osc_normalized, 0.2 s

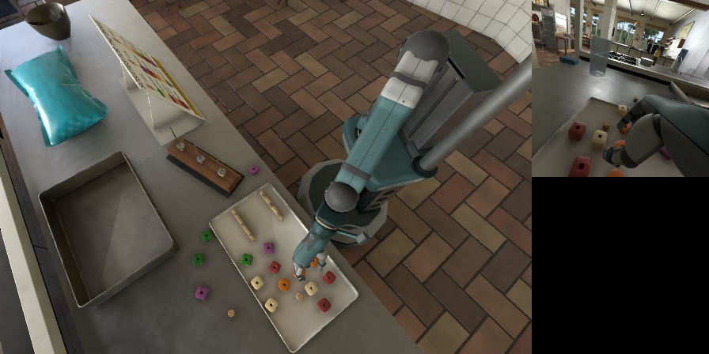R 456 426 69, -7 44 -89, 97 25 5, 24, tips 15 20 124, 15 74 126, 6 44 74. Camera 583 477 810, -9 -43 -90, -97 23 -1

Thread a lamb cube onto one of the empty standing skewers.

[-0.089, 0.225, -0.023, -0.090, -0.001, 0.160, 0.50, 0.000, 0.000, 0.000, 0.000, 0.000, 0.000, 0.000, 0.000, 0.000]
